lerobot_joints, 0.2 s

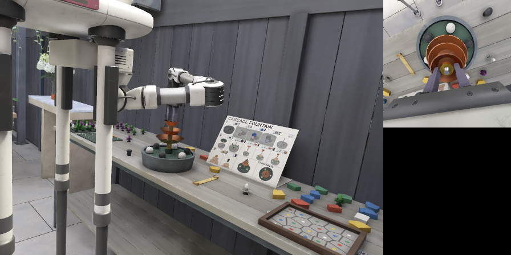R joints 48 97 -76 122 -76 98 -96, 623 95 241, 0 0 -100, 14 99 0, 35. Torso joints 690. Base. Camera -301 -890 446, 73 66 -17, 68 -72 11
{"j1.pos": 47.9, "j2.pos": 97.3, "j3.pos": -75.7, "j4.pos": 121.9, "j5.pos": -76.0, "j6.pos": 98.0, "j7.pos": -96.2, "grip.pos": 32, "t1.pos": 689.9, "forward.pos": 0.0, "left.pos": 0.0, "turn_left.pos": 0.0}

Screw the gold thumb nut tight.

{"j1.pos": 47.9, "j2.pos": 97.2, "j3.pos": -75.6, "j4.pos": 121.8, "j5.pos": -76.1, "j6.pos": 98.1, "j7.pos": -97.4, "grip.pos": 32, "t1.pos": 689.9, "forward.pos": 0.1, "left.pos": -0.1, "turn_left.pos": 0.0}
